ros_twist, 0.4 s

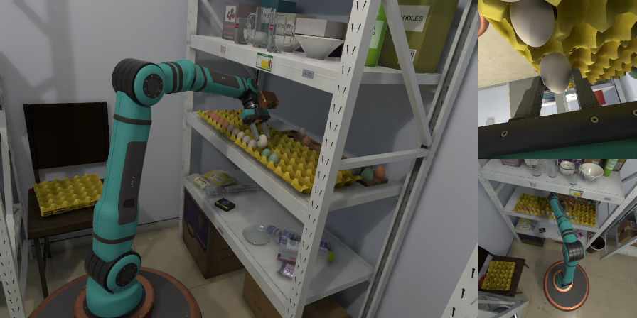R 342 -548 992, -67 -21 -71, 29 -96 1, 40. Base. Camera -827 -140 1410, 89 -24 -39, -22 -97 10

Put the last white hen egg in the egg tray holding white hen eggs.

twist: {linear: {x: 0.001, y: 0.009, z: -0.074}, angular: {x: 0.00, y: 0.00, z: 0.00}}
gripper: {position: 0.039}
cmd_vel: {linear: {x: 0.000, y: 0.000}, angular: {z: 0.000}}
